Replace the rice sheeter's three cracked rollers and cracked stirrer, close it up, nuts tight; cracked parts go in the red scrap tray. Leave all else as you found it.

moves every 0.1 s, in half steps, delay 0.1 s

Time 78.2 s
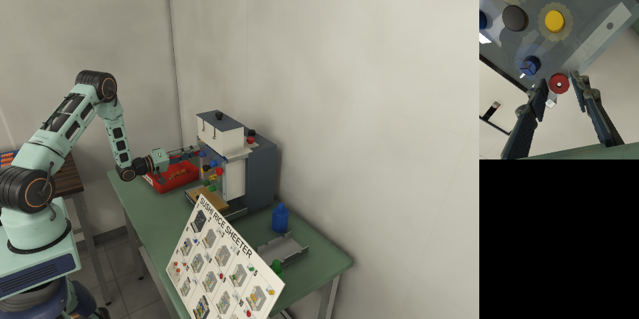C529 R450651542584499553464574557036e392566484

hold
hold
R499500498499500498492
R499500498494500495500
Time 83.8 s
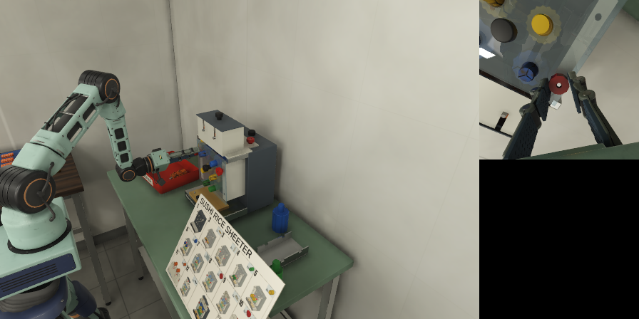C529 R450651542584500554462571560031e392566484

R500498500500500500500
hold
R500498500494500495500
R500498500458500473500
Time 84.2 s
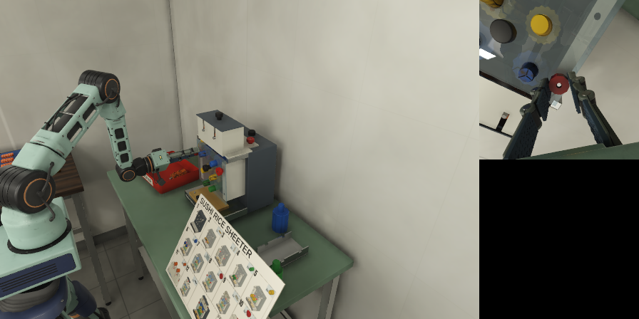C529 R450651542584500554462571559030e392566484

R500498500421500449500
R500498500401500436500
R500498500400500434500
R500498500400500434500
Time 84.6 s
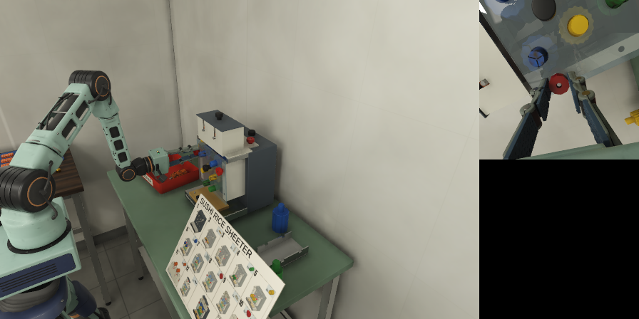C529 R450651542584500554501600498030e381565487

R500498500400500434500
R500498500399500433500
R500496500400500434500
R500496500400500434500e437514509
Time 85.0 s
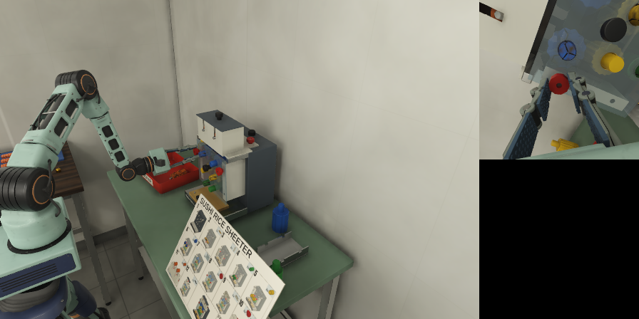C529 R450651542584500554539569440030e372567489

R500496500400500434500
R498496501399500433500
R498496501400498434500
R498496501400498434500
